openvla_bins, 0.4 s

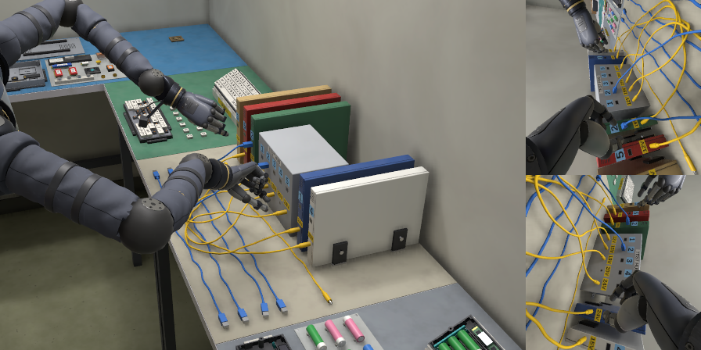R 3 64 1577, 73 62 28, 13 -53 84, 10, tips 15 29 125, 15 65 126, 6 43 74, -10 41 66, -22 39 59. L -115 -120 1818, 61 37 70, -59 -37 72, 10, tips 15 -29 124, 15 -65 126, 7 -43 71, -10 -41 64, -21 -39 60. Base. Camera 983, 1 -86 -50

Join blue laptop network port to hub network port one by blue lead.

135 162 98 126 169 154 26 128 128 128 128 128 128 128 128 128 128 128 128 128 128 128 117 123 140 129 81 104 28 128 128 128 128 128 128 128 127 129 128 128 130 128 128 128 128 128 128
